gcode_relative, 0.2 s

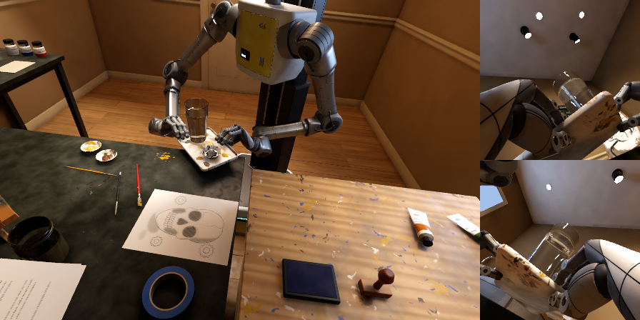R 502 52 46, 4 98 -18, -4 18 98, 0, tips 17 42 134, 26 57 135, 6 56 135, -11 62 130. L 401 150 48, 99 -9 -8, -7 7 -99, 0, tips 17 -42 134, 25 -56 135, 5 -56 134, -12 -54 131. Camera 880 789 609, -53 -57 -63, -77 63 8

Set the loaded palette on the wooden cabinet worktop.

T1 G91 G1 X-0.5 Y5.2 Z10.9 A0.3 B-0.1 C0.0 S0.0
T1 M100 (thumb) 0.0 1.0 -0.1
T2 G91 G1 X-0.1 Y5.4 Z11.7 A0.3 B-0.2 C-0.1 S0.0
T2 M100 (ring) 0.1 1.2 -0.1
